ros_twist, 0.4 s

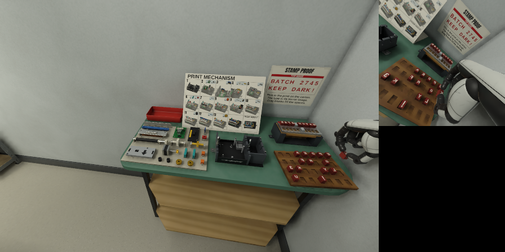R 561 -273 106, 1 -6 -100, 98 20 0, 4, tips 25 48 155, 26 85 156, 9 62 93, -14 58 83, -30 58 75. Base. Camera 24 180 535, 77 22 -60, 28 -96 0

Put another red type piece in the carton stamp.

twist: {linear: {x: 0.223, y: 0.026, z: 0.087}, angular: {x: -0.01, y: 0.01, z: -0.08}}
gripper: {position: 0.000}
thumb: {thumb_x: 0.000, thumb_y: 0.000, thumb_z: 0.000}
index: {index_x: 0.000, index_y: 0.000, index_z: 0.000}
middle: {middle_x: 0.000, middle_y: 0.004, middle_z: -0.006}
ring: {ring_x: 0.000, ring_y: 0.005, ring_z: -0.005}
little: {little_x: -0.002, little_y: 0.003, little_z: -0.005}
cmd_vel: {linear: {x: 0.000, y: 0.000}, angular: {z: 0.000}}
